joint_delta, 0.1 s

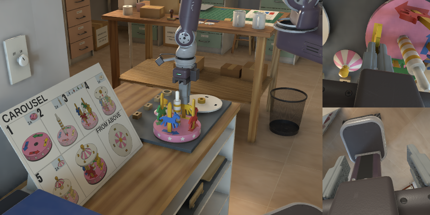R joints -6 14 32 125 0 9 6, 311 -160 988, 0 0 -100, 0 -100 0, 94. L joints 55 38 40 93 -3 8 163, 249 465 870, -1 0 -100, -58 81 0, 5. Torso joints 812. Base. Camera -824 1118 1422, 80 -42 -42, -47 -88 -1

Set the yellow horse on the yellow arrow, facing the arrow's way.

R500500500500500500501500 L501501500500501500498495 B500500500
